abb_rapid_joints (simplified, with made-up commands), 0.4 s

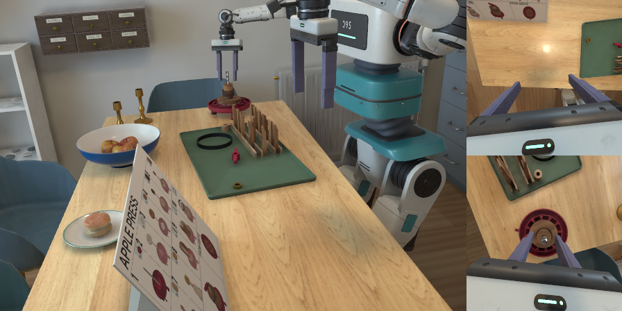R joints 45 94 -52 62 -72 85 -88, 327 -680 166, 11 17 -98, 82 -57 -1, 57. L joints 117 60 -90 101 108 -110 44, 420 320 356, 0 0 -100, 0 -100 0, 128. Torso joints 377. Base. Camera 863 1198 640, -25 -88 -40, -95 30 -6
T_ROB_R: MoveAbsJ [44.9,94.1,-52.4,61.8,-71.9,84.7,-88.0], v10, fine, tool0;
T_ROB_R: g_MoveTo 56.8;
T_ROB_L: MoveAbsJ [116.7,60.1,-90.4,100.7,108.0,-109.5,43.8], v10, fine, tool0;
T_ROB_L: g_MoveTo 128.0;
Set_torso [376.8];
Set_base [0.0,0.0,0.0];

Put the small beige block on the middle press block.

T_ROB_R: MoveAbsJ [47.3,95.1,-46.3,72.6,-76.4,86.7,-61.7], v200, fine, tool0;
T_ROB_L: MoveAbsJ [116.7,60.0,-90.4,100.7,108.0,-109.5,43.8], v10, fine, tool0;
Set_base [-0.1,0.0,0.0];
